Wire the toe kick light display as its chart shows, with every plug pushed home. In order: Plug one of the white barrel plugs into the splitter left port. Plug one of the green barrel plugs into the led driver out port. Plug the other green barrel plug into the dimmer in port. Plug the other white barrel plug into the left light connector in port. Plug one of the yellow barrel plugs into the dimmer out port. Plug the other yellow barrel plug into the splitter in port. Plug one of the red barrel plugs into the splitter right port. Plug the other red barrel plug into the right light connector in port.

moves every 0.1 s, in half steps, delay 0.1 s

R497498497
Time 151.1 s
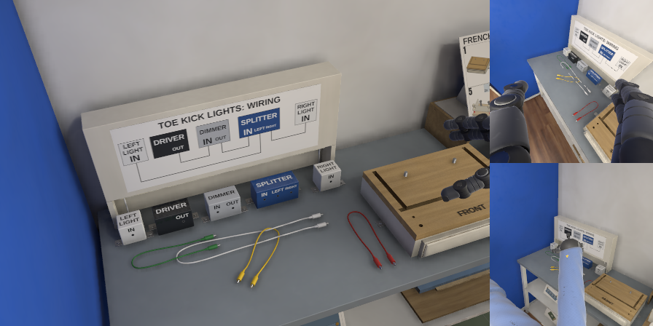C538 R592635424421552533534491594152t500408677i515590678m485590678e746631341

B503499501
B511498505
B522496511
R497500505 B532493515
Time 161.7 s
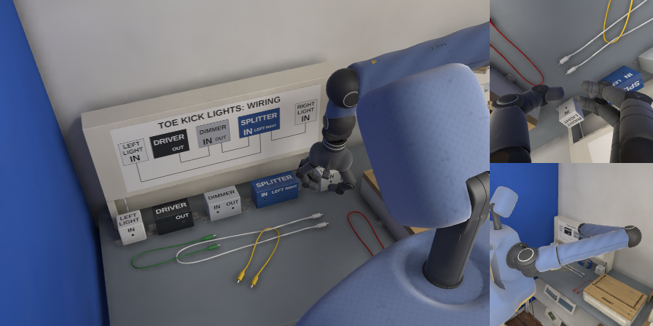C538 R542717496493598516412486545023t500477658i515522660m485522660e650601486

R493532504482564501500e481528514
R492534507483564499500e475528516
R492536507485564498500e477532515
R492536507489556497500
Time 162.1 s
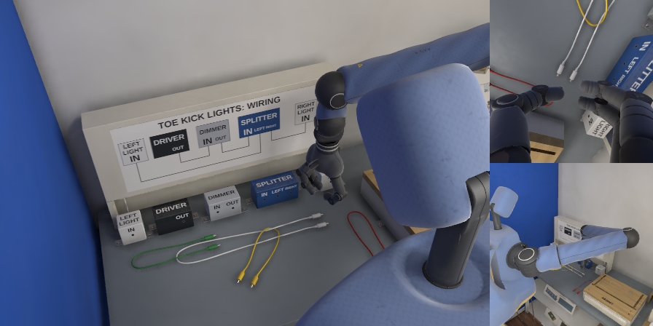C538 R541724497498600506440494580023t500477658i515522660m485522660e645605489

R492532507493546498500
R491524505498532499500
R492518502500520500500
R496512501500512500500
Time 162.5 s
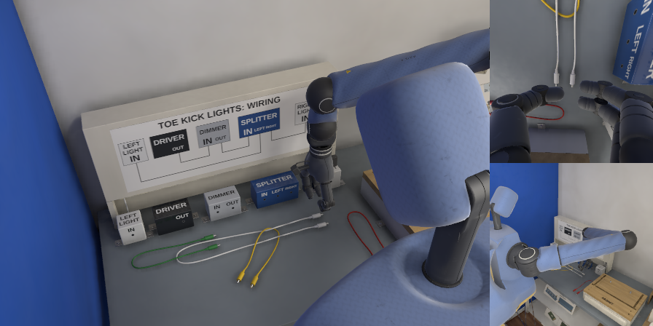C538 R539732499500600500474500596023t500477658i515522660m485522660e641612492

R498504501
R498500499
hold
hold
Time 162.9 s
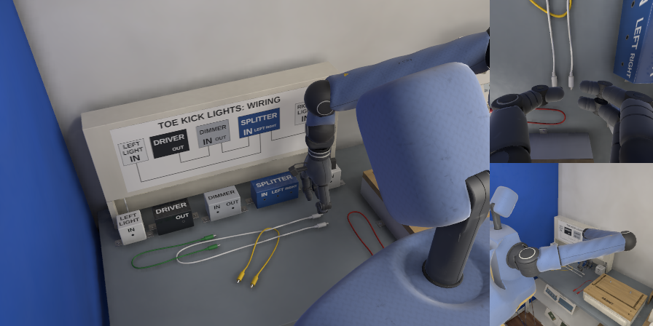C538 R539734499500600500477500597023t500477658i515522660m485522660e640612492

R495504497498498501500
R490516495496496499500
R483534493488492495500e464518513
R477546492481490493500e449524517
R482544495484492496500e464526513
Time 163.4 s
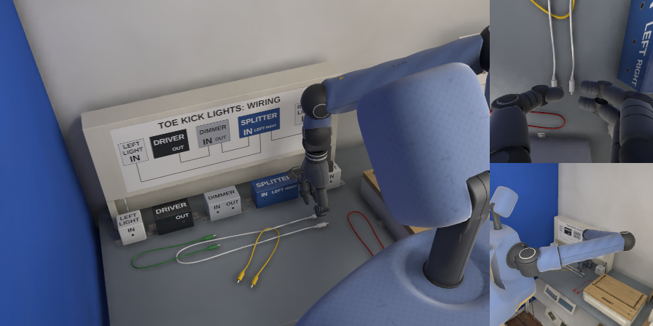C538 R536740499502600493473508596023t500477658i515522660m485522660e632616495

R491536497
R499522496
R501514496500500500500
R499506496
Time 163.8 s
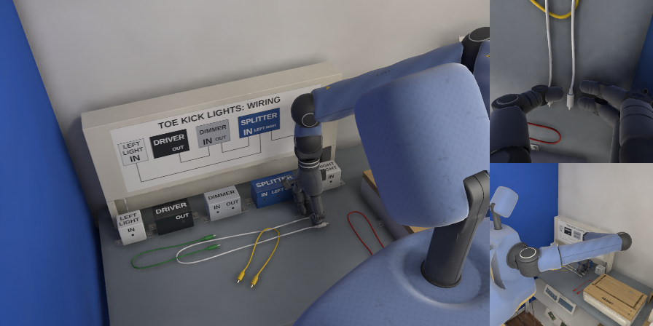C538 R534747498504599488471513595023t500477658i515522660m485522660e630619496

R498502499
R498500499i500500501m500500501
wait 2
R499504496m500502501
R499506496
